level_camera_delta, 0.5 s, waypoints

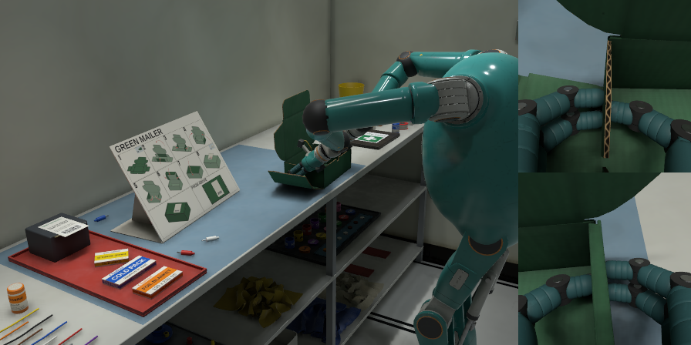R 203 678 2014, -60 66 46, 57 -5 82, 4, tips 0 -15 127, 12 6 131, -12 6 132. L 85 686 1816, -63 66 42, 55 -1 83, 0, tips 0 8 129, 12 -7 130, -12 -7 131. Base. Camera 709, -1 34 94, 100 4 0

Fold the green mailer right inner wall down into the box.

R505518500500502497496t500500500i500495498m500493497 L500509500500500501500t500485489i500513492m500514490 B500500500
